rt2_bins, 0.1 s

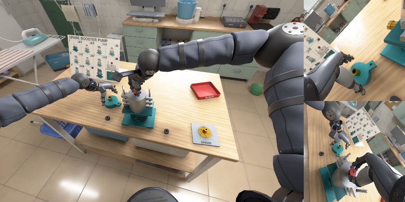R 540 17 208, 0 0 -100, 91 42 0, 19, tips 16 29 124, 24 63 125, 6 62 125, -9 40 62, -21 40 56. L 664 192 58, 0 0 -100, -84 55 0, 96, tips 15 12 123, 21 -105 124, 4 -106 125, -13 -106 122, -27 -101 104. Base. Head -6 48. Camera 129 -10 586, 67 -7 -74, -11 -99 0

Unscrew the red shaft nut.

0 128 128 128 128 128 158 245 128 130 127 128 128 128 128 128 128 128 128 128 128 128 128 128 128 128 128 128 128 0 128 128 128 128 128 128 128 128 128 128 128 128 128 128 128 128 128 128 128 128
